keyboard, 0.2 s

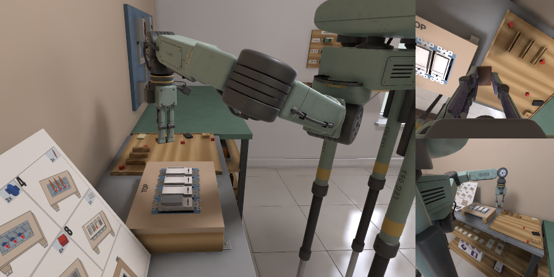R -123 273 716, -1 100 1, -48 -1 88, 27. Base. Camera 405, 1 37 93, 100 -2 0

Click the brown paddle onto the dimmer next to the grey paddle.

> d13 r6 s53 e8 x7
